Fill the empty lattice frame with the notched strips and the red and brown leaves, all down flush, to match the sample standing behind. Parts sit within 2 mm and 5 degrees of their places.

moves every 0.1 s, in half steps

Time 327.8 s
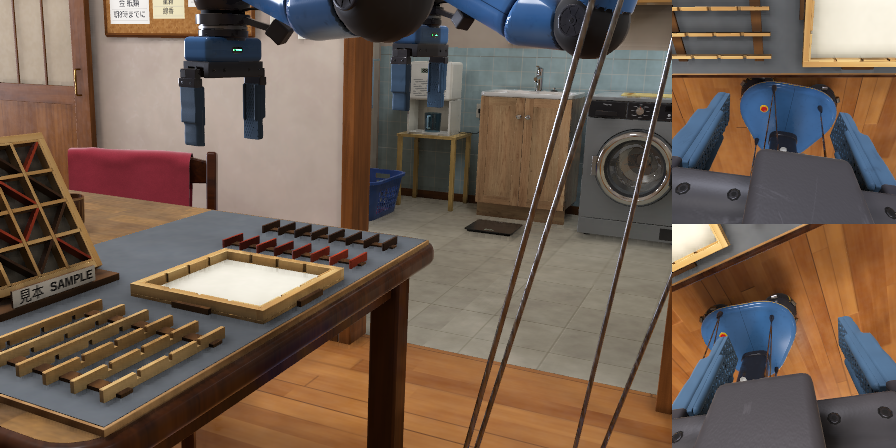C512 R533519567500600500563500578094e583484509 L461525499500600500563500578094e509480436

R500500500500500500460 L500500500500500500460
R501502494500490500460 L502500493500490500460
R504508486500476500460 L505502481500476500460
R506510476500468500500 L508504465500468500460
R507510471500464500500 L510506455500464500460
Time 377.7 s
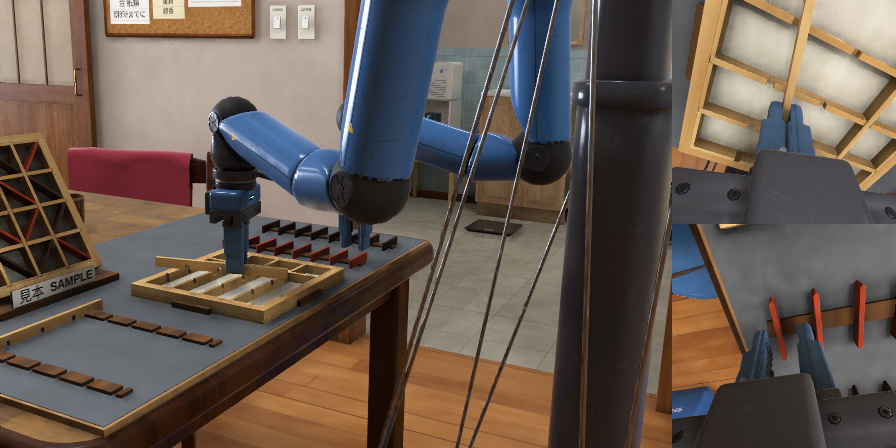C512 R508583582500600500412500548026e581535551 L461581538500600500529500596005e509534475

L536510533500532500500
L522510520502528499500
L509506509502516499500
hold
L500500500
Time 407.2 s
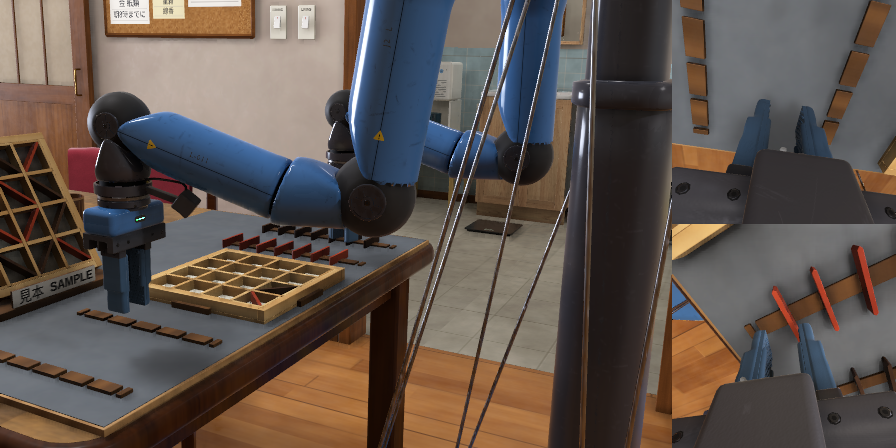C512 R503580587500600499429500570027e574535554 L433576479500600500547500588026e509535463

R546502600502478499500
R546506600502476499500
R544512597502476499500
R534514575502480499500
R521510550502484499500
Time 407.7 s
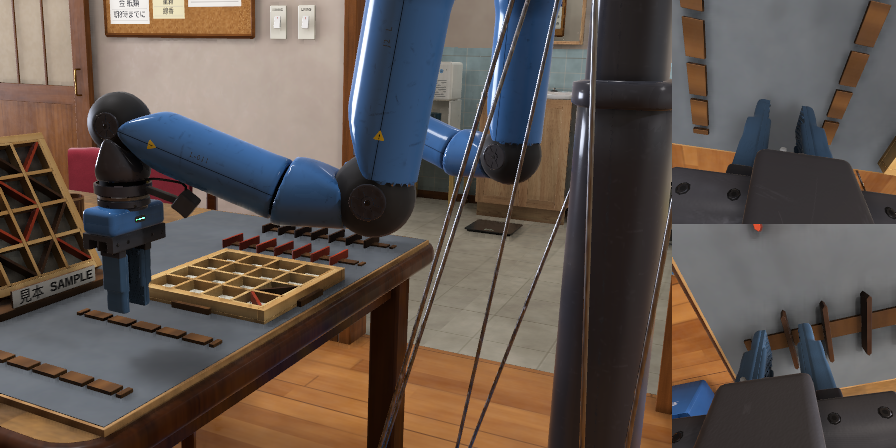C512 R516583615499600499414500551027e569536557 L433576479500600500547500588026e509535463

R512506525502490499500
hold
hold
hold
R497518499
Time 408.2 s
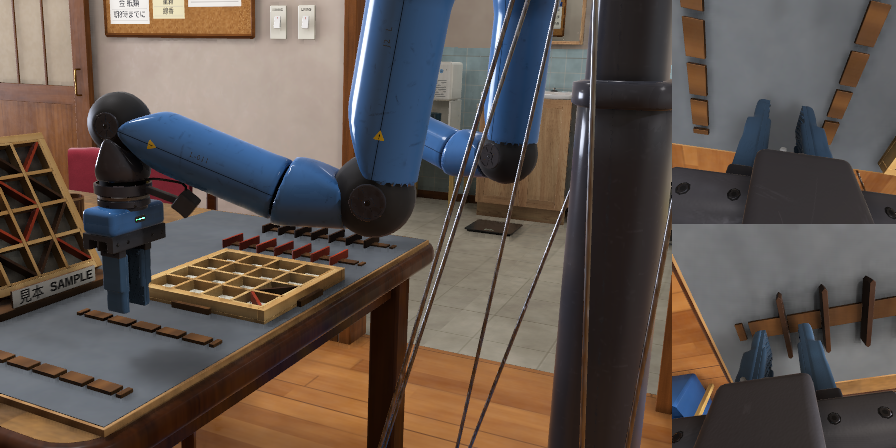C512 R518583618500600500412500547027e569536558 L433576479500600500547500588026e509535463

R497532499
R499528498
R500516500
R500508500
hold
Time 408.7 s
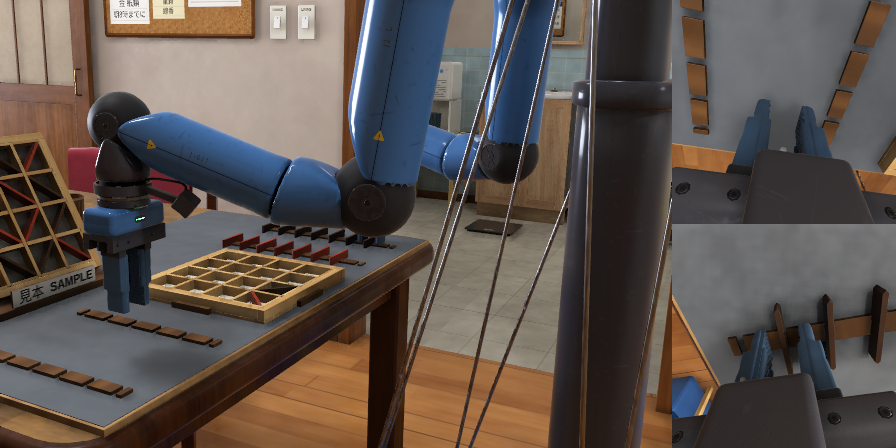C512 R517590618500600500412500548027e569536557 L433576479500600500547500588026e509535463

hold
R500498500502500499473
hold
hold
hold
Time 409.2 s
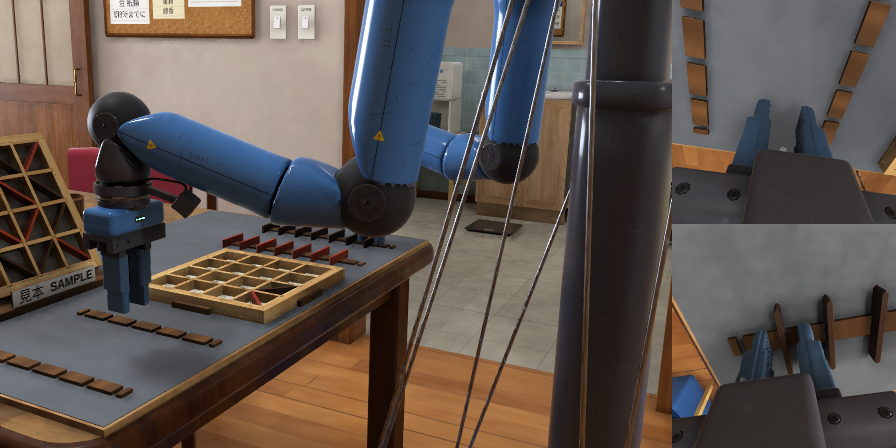C512 R517589618500600500412500548019e569536557 L433576479500600500547500588026e509535463

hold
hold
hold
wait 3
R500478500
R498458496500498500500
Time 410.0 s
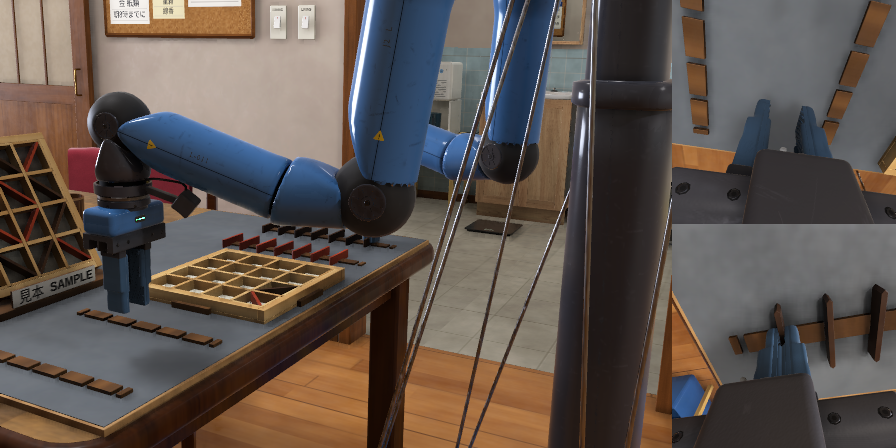C512 R517588618500600500412500548004e569536557 L433576479500600500547500588026e509535463

R489458476500490500500
R478470453498480501500
R468484429498474501500
R460494410500474500500
R456498403500474500500
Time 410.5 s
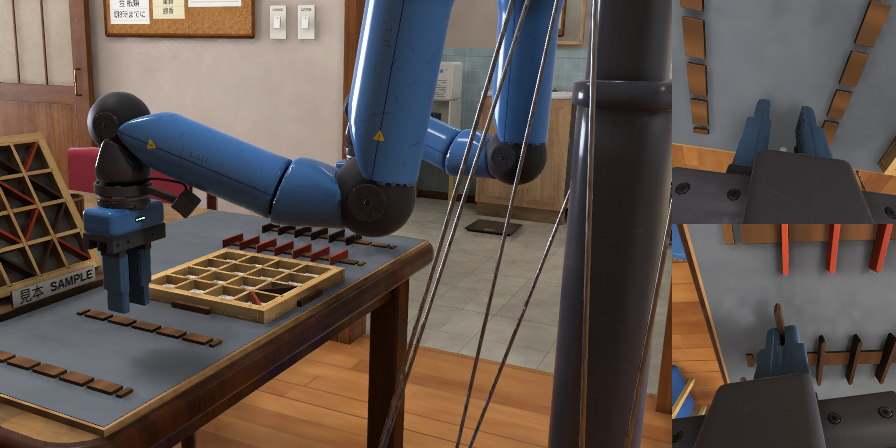C512 R510580603500600501405500531004e572536554 L433576479500600500547500588026e509535463

R455500402498474501500
R456500403498474501500
R456500403498474501500
R455500402498474501500
R453500403498474501500
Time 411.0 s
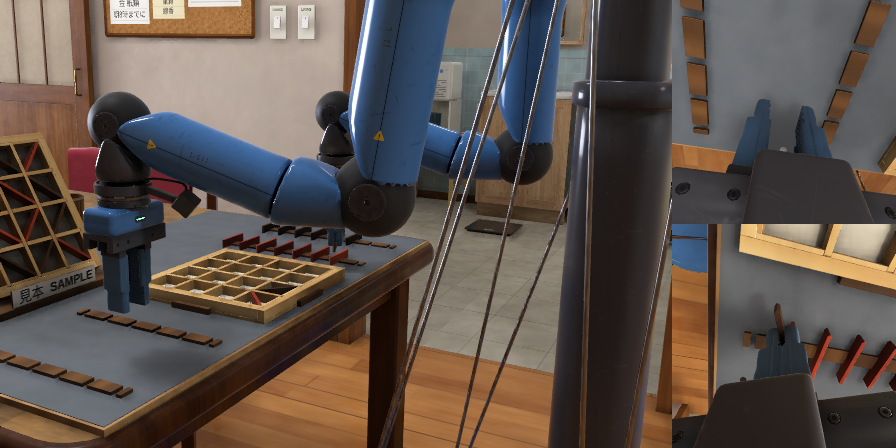C512 R498580575500600501400500506004e574536555 L433576479500600500547500588026e509535463

R453500403498474501500
R456502403497474499500
R456506403497474499500
R456510408498474501500
R465512428498476501500
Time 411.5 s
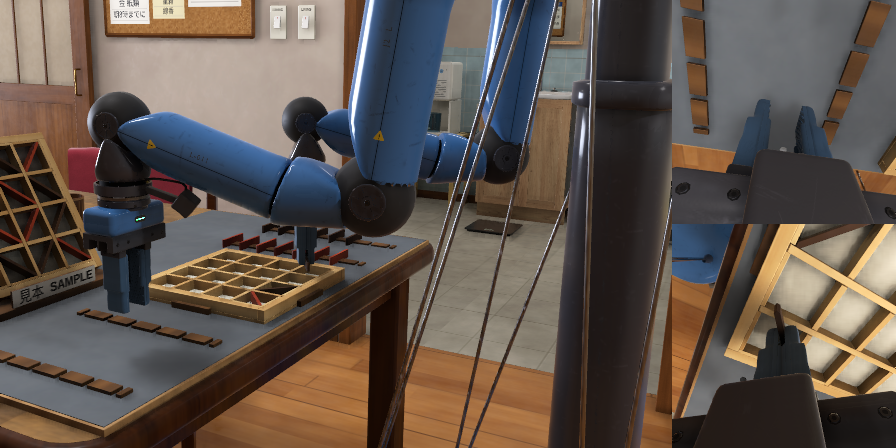C512 R485582549500600501402501480004e564535555 L433576479500600500547500588026e509535463

R478510453498482501500
R489506476498490501500
hold
hold
hold
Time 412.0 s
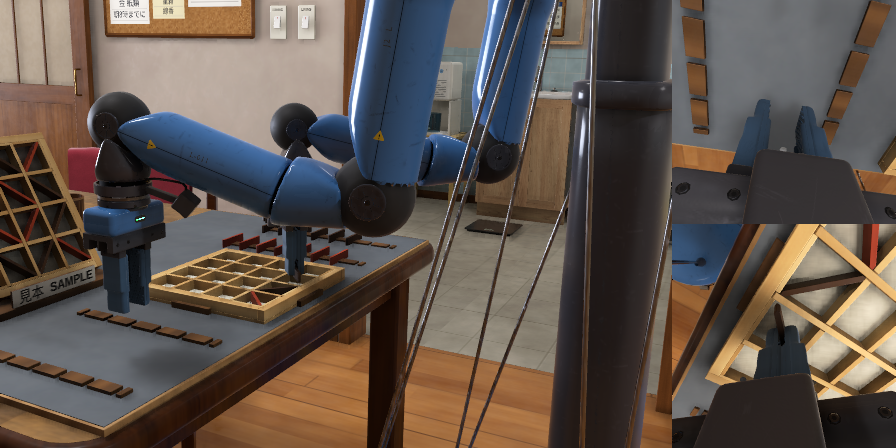C512 R482583542500600500404500472004e560535554 L433576479500600500547500588026e509535463

R500506500
R502514499
R502518499
R502516499
R500514500
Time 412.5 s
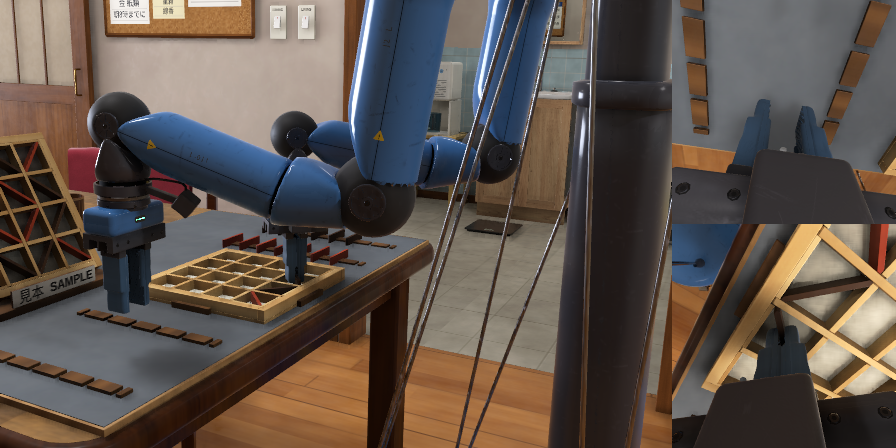C512 R482587542500600500404500472004e561535554 L433576479500600500547500588026e509535463

R500514500
R500508500
hold
hold
R500502500500500500514
R500502500500500500510
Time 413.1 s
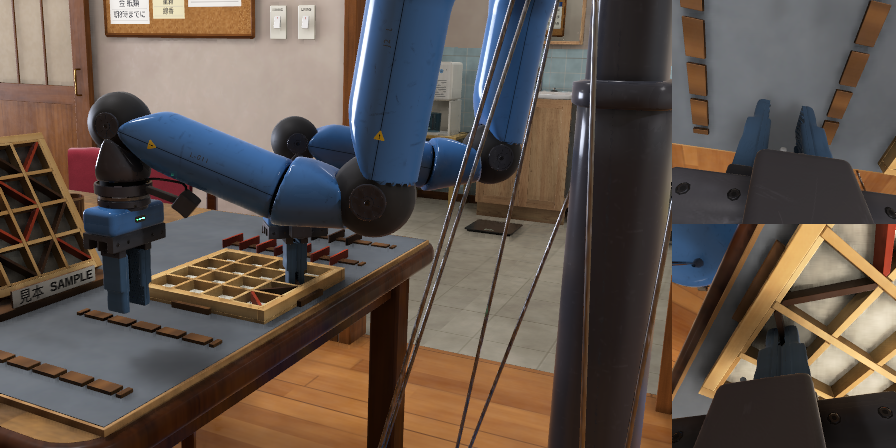C512 R482588542500600501404500472004e561535554 L433576479500600500547500588026e509535463

hold
hold
hold
hold
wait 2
R500478500
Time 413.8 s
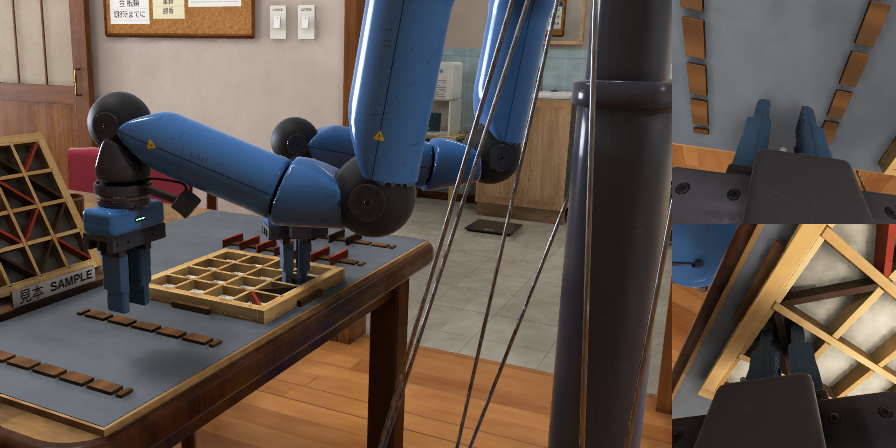C512 R482589542500600501404500472014e561535554 L433576479500600500547500588026e509535463

R502456504500502500513
R509460520500514500500
R517476539500526500500
R524488560500532500500
R530496575500536500500
